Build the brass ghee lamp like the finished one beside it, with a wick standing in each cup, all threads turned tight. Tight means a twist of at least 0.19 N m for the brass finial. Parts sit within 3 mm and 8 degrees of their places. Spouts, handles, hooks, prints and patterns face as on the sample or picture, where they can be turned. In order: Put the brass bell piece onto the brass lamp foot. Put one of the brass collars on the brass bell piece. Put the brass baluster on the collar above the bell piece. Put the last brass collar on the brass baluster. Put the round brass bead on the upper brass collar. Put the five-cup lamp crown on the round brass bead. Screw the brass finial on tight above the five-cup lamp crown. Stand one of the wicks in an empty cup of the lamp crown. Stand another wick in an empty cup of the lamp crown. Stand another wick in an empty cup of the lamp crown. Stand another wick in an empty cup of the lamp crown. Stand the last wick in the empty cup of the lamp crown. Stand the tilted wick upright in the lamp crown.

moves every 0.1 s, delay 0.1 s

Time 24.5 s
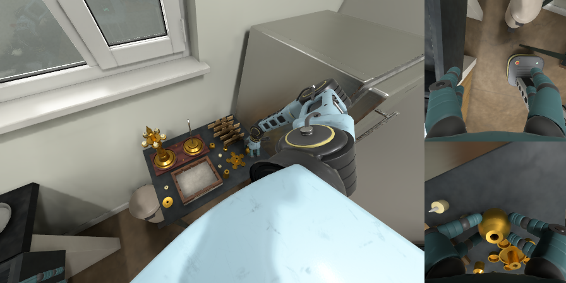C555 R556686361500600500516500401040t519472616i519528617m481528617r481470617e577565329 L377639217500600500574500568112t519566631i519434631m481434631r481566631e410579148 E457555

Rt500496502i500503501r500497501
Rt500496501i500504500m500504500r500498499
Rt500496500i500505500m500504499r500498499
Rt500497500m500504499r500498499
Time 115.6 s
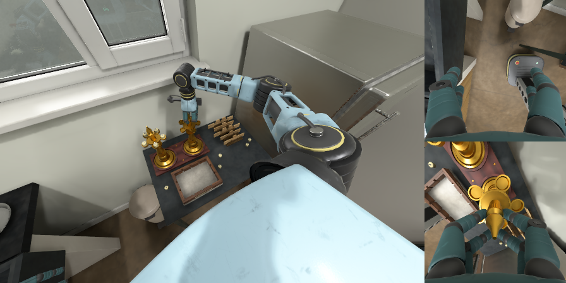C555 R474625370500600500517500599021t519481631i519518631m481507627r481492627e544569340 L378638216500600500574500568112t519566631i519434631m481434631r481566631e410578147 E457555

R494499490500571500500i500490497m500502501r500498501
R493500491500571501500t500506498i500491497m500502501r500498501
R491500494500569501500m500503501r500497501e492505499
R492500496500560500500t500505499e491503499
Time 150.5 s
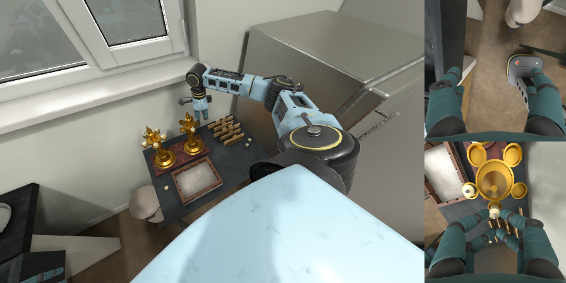C555 R485628375500600500476500597014t519484631i519514631m481507628r481494628e553568339 L378639216500600500574500568112t519566631i519434631m481434631r481566631e410578147 E457555

R500503499
R500506499
R501508498499500500500
R501508498t500507498i501490497m500497499r500503499
R501508499t500502500i500497499m500499500r500501500
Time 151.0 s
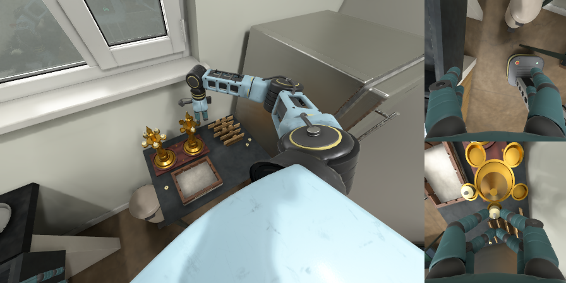C555 R485629374500600500476500597014t519484631i519514631m481507628r481494628e552569338 L378639216500600500574500568112t519566631i519434631m481434631r481566631e410578147 E457555

R501506499t500499500i500501500m500501500r500499500
R501504499t500497500i500503500m500503500r500497500
Rt500495500i500505500m500505500r500495500
Rt500493500i500507500m500510502r500489502
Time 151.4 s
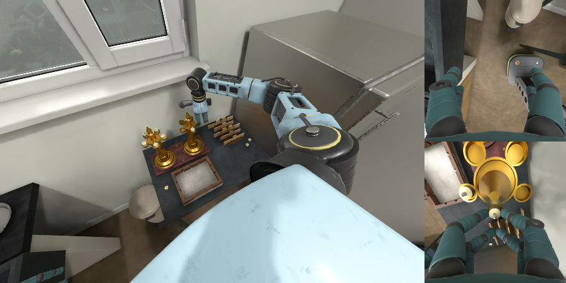C555 R485632374500600500476500597018t519482631i519516631m481509628r481493628e552570338 L378639216500600500574500568112t519566631i519434631m481434631r481566631e410578147 E457555

Rt500497500m500510502r500488502
R501499500i500503500m500509502r500490502
Rt500501500
Rr500496501
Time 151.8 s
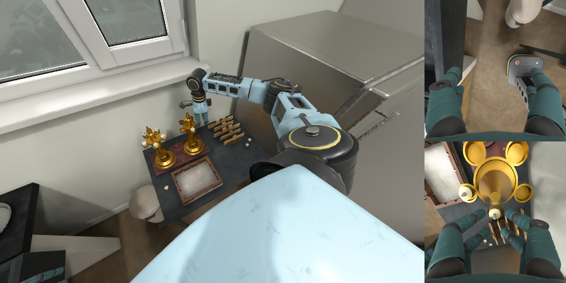C555 R485632374500600500476500597029t519477631i519522631m481519630r481482630e552570338 L378639216500600500574500568112t519566631i519434631m481434631r481566631e410578147 E457555

hold
R501494499
R501489499501500500500m500501500
R501482499
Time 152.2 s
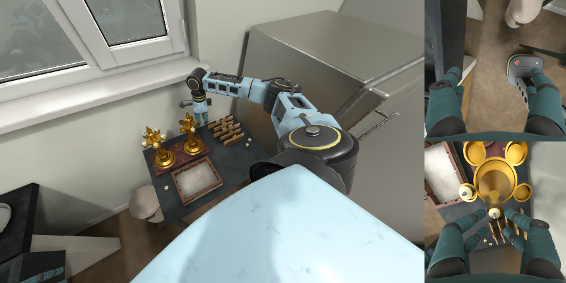C555 R485631374500600500476500597029t519478631i519522631m481521631r481478631e552570338 L378639216500600500574500568112t519566631i519434631m481434631r481566631e410578147 E457555

R504479500
R514480501
R525484503500501499500
R541494504500502498500
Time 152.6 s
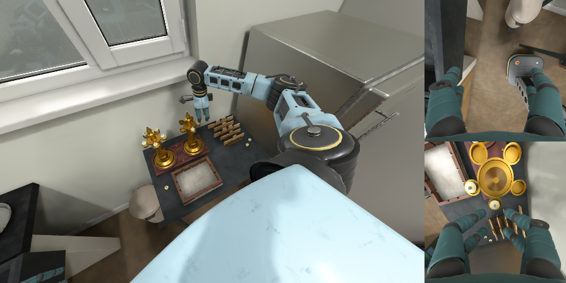C555 R487624375500600501476499597029t519478631i519522631m481522631r481478631e554568339 L378639216500600500574500568112t519566631i519434631m481434631r481566631e410578147 E457555

R552504506500504497500
R559514507500504496500
R560521507501505496500
R558527506501505495500
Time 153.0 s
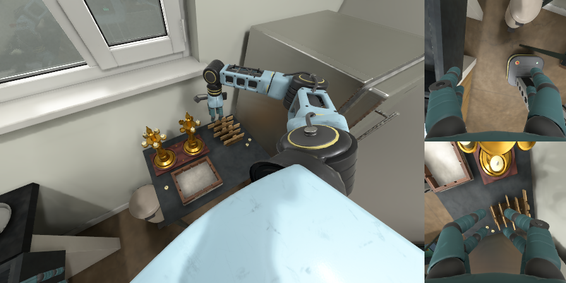C555 R505626377504600501480500598029t519478631i519522631m481522631r481478631e565564336 L378639216500600500574500568112t519566631i519434631m481434631r481566631e410578147 E457555

R556531506501505495500
R554534506501505495500
R554536506501505495500
R552538505501505495500
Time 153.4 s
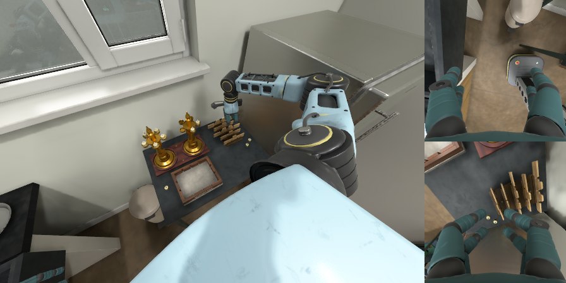C555 R522636379509600501486500599029t519478631i519522631m481522631r481478631e575561331 L377639217500600500574500568112t519566631i519434631m481434631r481566631e410578147 E457555

R551539505501505495500
R550541505500505495500
R549542505500505495500
R548543505501504496500
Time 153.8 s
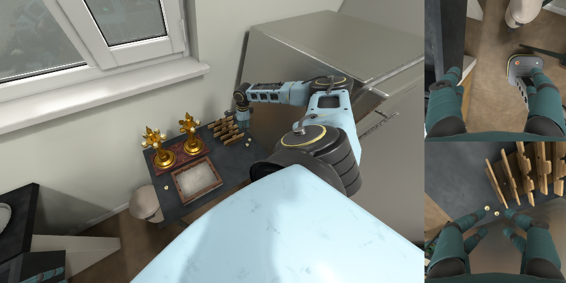C555 R543652382515599501493500600029t519478631i519522631m481522631r481478631e578562329 L377639217500600500574500568112t519566631i519434631m481434631r481566631e410578147 E457555

R546542505501504496500
R541539504501503497500
R534534503501502497500e491514502
R524525502
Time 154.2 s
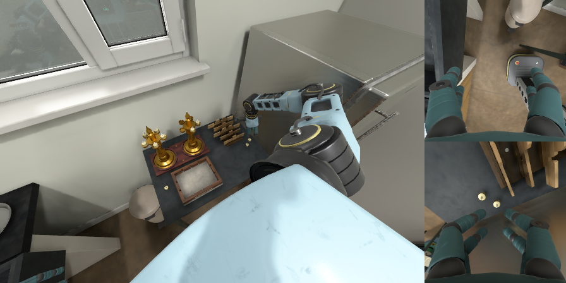C555 R559667383520598500498500600029t519478631i519522631m481522631r481478631e576567329 L377639217500600500574500568112t519566631i519434631m481434631r481566631e410578147 E457555

R516515502
R508507500
R504503499
hold
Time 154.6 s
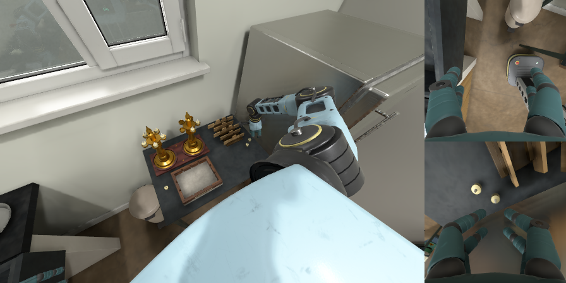C555 R564673384521598500498500600029t519478631i519522631m481522631r481478631e574570329 L377639216500600500574500568112t519566631i519434631m481434631r481566631e410578147 E457555

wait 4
R499499499
hold
hold
hold
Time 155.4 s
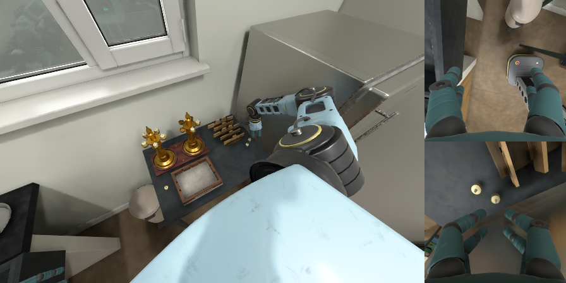C555 R564673384521598501498500600029t519478631i519522631m481522631r481478631e574570329 L377639217500600500574500568112t519566631i519434631m481434631r481566631e410578147 E457555

R500503500
R500507500
R500515500
R501521500500501501500
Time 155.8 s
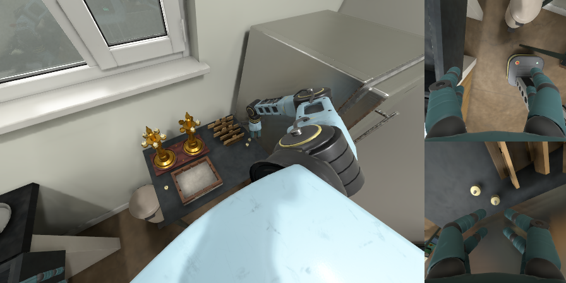C555 R564675384521598501498500600029t519478631i519522631m481522631r481478631e573571329 L377639217500600500574500568112t519566631i519434631m481434631r481566631e410578147 E457555

R500524499
R500522499t500505500i500494499m500496500r500504500
R501518499
R501512499t500505500i500494500m500496500r500504500
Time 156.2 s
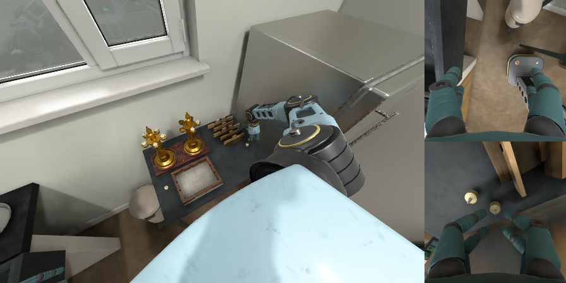C555 R564683384520598500499500600024t519480631i519520631m481520631r481480631e569577329 L377639216500600500574500568112t519566631i519434631m481434631r481566631e410578147 E457555

R500506499t500505500i500495500m500496500r500504500
R500502499m500496500r500504500
Rt500501500i500499500m500500501r500500501
Rt500503499i500494498m500496499r500504499
Rt500506498i500489496m500492497r500508497
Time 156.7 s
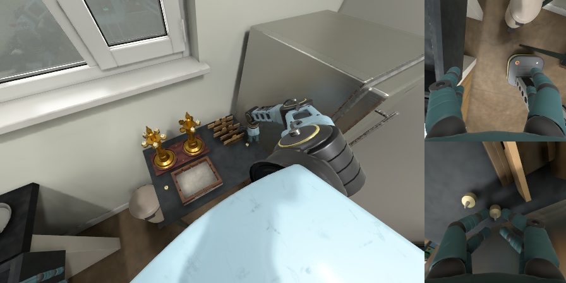C555 R564685384520598500499500600016t519484631i519517631m481516631r481484631e567580329 L377639217500600500574500568112t519566631i519434631m481434631r481566631e410578147 E457555

Rt500508496i500486494m500489495r500511495
Rt500508497i500487495
Rt500509497i500486495m500494498r500506498
hold
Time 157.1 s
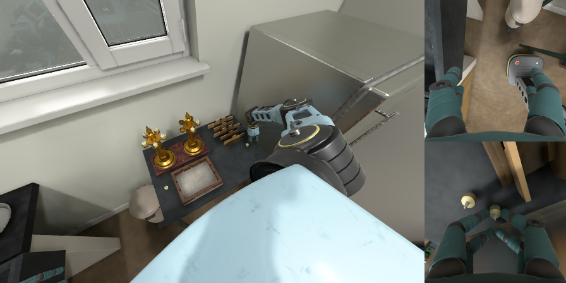C555 R564685384520598500499500600014t519485630i519515631m481507627r481493627e567580329 L377639217500600500574500568112t519566631i519434631m481434631r481566631e410578147 E457555

hold
hold
hold
R501500500
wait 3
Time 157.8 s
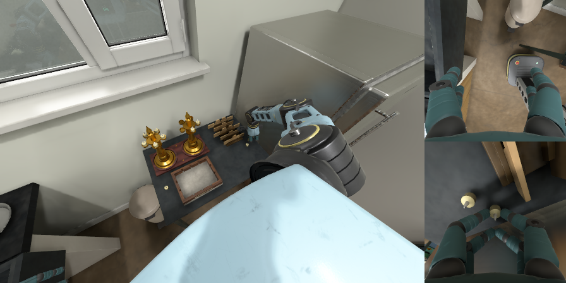C555 R564685385520598500499500600014t519485631i519515631m481507628r481493628e566580329 L377639217500600500574500568112t519566631i519434631m481434631r481566631e410578147 E457555

R501496499
R501491499
R500484499
R497479499
R492474499500498500500
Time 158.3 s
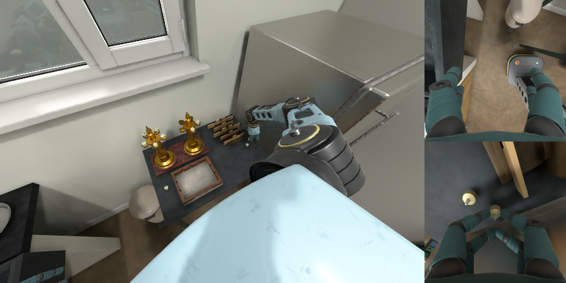C555 R564683384520598500499500600014t519485631i519515631m481507628r481493628e568578329 L377638216500600500574500568112t519566631i519434631m481434631r481566631e410578147 E457555

R485469499500496500500
R475463499500493500500
R467457500500490500500
R460453500500486500500
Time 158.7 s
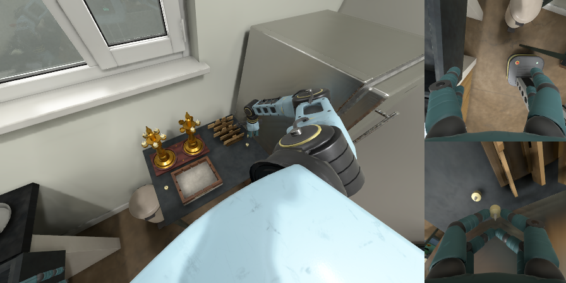C555 R559672384520598502495500600014t519485631i519515631m481507628r481493628e573571329 L377639217500600500574500568112t519566631i519434631m481434631r481566631e410578147 E457555

R456452500499484500500
R452453500499483500500
R449455500499482499500
R446458500500481500500
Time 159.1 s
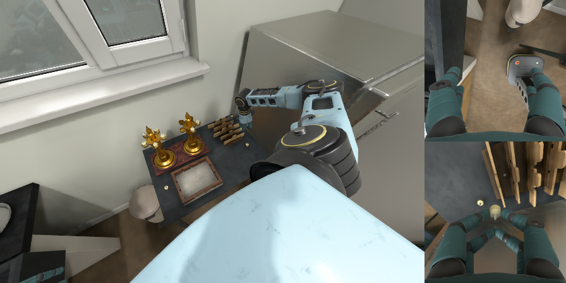C555 R544656385520598505477500597014t519485631i519515631m481507628r481493628e575564330 L377639217500600500574500568112t519566631i519434631m481434631r481566631e410578147 E457555

R445460500500480500500
R444461500500479500500e478502512
R442463500499479500500e475502512
R441466500500479500500e469503514
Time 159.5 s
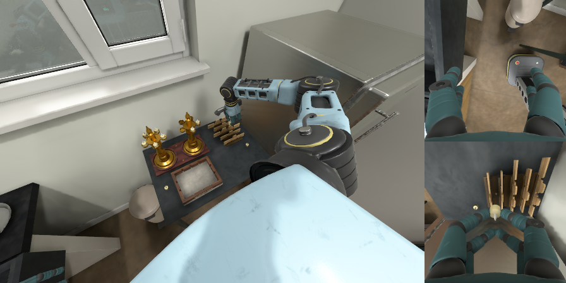C555 R528643385519598509457500590014t519485631i519515631m481507628r481493628e571564333 L377639216500600500574500568112t519566631i519434631m481434631r481566631e410578147 E457555

R439469499500480500500
R438472499500481500500
R437475499500482500500
R437480499500483500500
